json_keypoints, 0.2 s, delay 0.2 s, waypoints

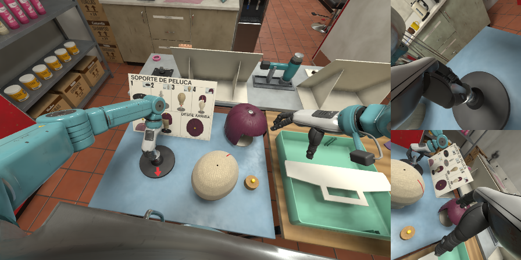R 400 -217 326, 0 0 -100, 71 70 0, 96, tips 15 -12 123, 21 106 124, 4 106 125. L 402 253 90, 1 0 -100, 100 3 1, 16, tips 16 -29 124, 21 -61 125, 4 -61 125. Base. Head 10 54. Camera 111 13 711, 58 10 -81, 17 -98 0
{"right": {"points": [399.3, -216.2, 445.8, 358.6, -257.4, 325.7, 441.0, -175.8, 325.8], "thumb": [15.1, -12.0, 123.1], "index": [21.2, 105.6, 124.2], "middle": [4.1, 106.3, 125.3]}, "left": {"points": [401.1, 253.1, 209.9, 420.7, 253.3, 90.1, 384.3, 252.2, 89.7], "thumb": [15.6, -29.4, 124.0], "index": [21.2, -60.8, 125.0], "middle": [3.8, -60.8, 125.3]}, "base": [0.0, 0.0, 0.000], "head": [0.176, 0.941]}

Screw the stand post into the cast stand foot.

{"right": {"points": [399.3, -216.2, 445.9, 358.6, -257.2, 325.8, 441.0, -175.6, 326.0], "thumb": [15.0, -12.0, 123.1]}, "left": {"points": [402.4, 251.0, 209.8, 423.8, 248.5, 90.0, 383.3, 255.6, 89.6], "thumb": [15.8, -26.6, 124.5], "index": [21.5, -63.8, 125.5], "middle": [3.6, -63.5, 125.7]}, "base": [-0.7, -0.4, 0.000]}
